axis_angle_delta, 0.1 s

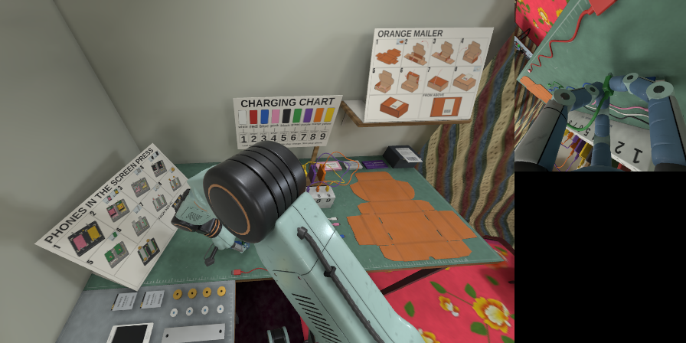R 333 209 45, -7 -59 -80, 91 30 -30, 5, tips 0 -2 146, 18 11 143, -5 7 146. Base. Camera 55 201 695, 70 -8 -71, -12 -99 0

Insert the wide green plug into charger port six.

position: -0.2 -0.5 -0.1; rotation: -0.99 0.12 0.00 7.0; gripper: 0.6; thumb: 0.0 0.9 -0.4; index: -0.1 -0.1 0.0; middle: 1.1 -1.1 -0.7
base: 0.0 0.0 0.0
